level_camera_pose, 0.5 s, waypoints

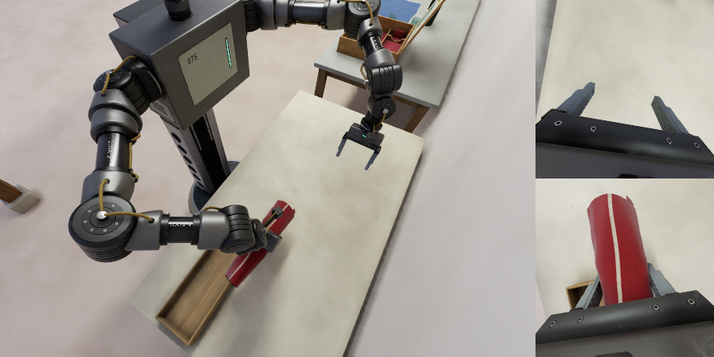R -10 769 252, 22 91 34, 84 0 -55, 69. L 299 733 513, -22 91 -34, -84 0 54, 100. Base. Camera 884, -1 86 51, 100 2 0
R498692313522591534584500445069 L575683378478591466416500554100 B500500500

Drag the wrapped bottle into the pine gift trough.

R469692300522591535585500447055 L574683379
